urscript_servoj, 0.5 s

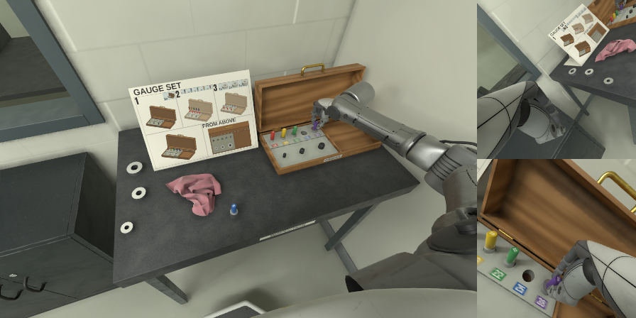R joints 26 60 -30 81 54 -47 19, 688 -545 64, 3 0 -100, 100 0 3, 5, tips 16 35 134, 18 64 136, 7 48 68, -11 46 60. L joints -32 90 13 130 73 -36 11, 450 470 190, 3 -2 -100, -91 42 -4, 0, tips 17 -39 135, 17 -61 136, 7 -47 80, -11 -44 71. Torso joints 836. Base. Head -18 50. Camera 127 -23 670, 61 -20 -77, -31 -95 0
servoj([0.4520, 1.0513, -0.5258, 1.4182, 0.9355, -0.8154, 0.3342]) # right
rq_move(242) # right
set_thumb([0.016, 0.035, 0.134]) # right
set_index([0.018, 0.064, 0.136]) # right
set_middle([0.007, 0.048, 0.068]) # right
set_ring([-0.011, 0.046, 0.060]) # right
servoj([-0.5658, 1.5754, 0.2242, 2.2703, 1.2722, -0.6249, 0.1991]) # left
rq_move(255) # left
set_thumb([0.017, -0.039, 0.135]) # left
set_index([0.017, -0.061, 0.136]) # left
set_middle([0.007, -0.047, 0.080]) # left
set_ring([-0.011, -0.044, 0.071]) # left
set_torso([0.836])
set_base([0.000, 0.000, 0.0000])
set_head([-0.3131, 0.8743])

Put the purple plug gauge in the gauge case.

servoj([0.4525, 1.0502, -0.5265, 1.4168, 0.9353, -0.8152, 0.3337]) # right
rq_move(228) # right
set_thumb([0.015, 0.031, 0.134]) # right
set_index([0.017, 0.068, 0.136]) # right
set_middle([0.007, 0.048, 0.071]) # right
set_ring([-0.011, 0.045, 0.063]) # right
set_thumb([0.016, -0.040, 0.135]) # left
